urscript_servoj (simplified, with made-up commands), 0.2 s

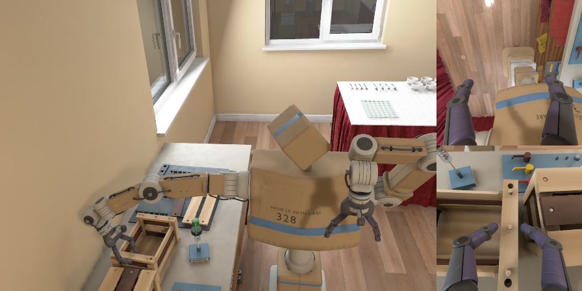R joints -58 102 -19 34 -8 95 102, 154 -680 150, 6 57 -82, 100 -9 1, 39, tips 0 -28 146, 0 27 146. L joints 152 17 -94 108 -84 60 -87, 250 132 439, 0 0 -100, 0 -100 0, 126, tips 0 75 146, 0 -74 147. Torso joints 532. Base. Camera 1132 -88 1271, -85 -17 -50, -17 98 -6
right: servoj([-1.0206, 1.7730, -0.3331, 0.5969, -0.1323, 1.6526, 1.7775])
right: rq_move(176)
right: set_thumb([0.000, -0.028, 0.146])
right: set_index([0.000, 0.027, 0.146])
left: servoj([2.6495, 0.2918, -1.6369, 1.8847, -1.4664, 1.0436, -1.5238])
left: rq_move(0)
left: set_thumb([0.000, 0.075, 0.146])
left: set_index([0.000, -0.074, 0.147])
set_torso([0.532])
set_base([0.000, 0.000, 0.0000])

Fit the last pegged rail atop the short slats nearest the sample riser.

right: servoj([-1.0049, 1.7769, -0.3476, 0.6006, -0.1419, 1.6532, 1.7708])
right: rq_move(175)
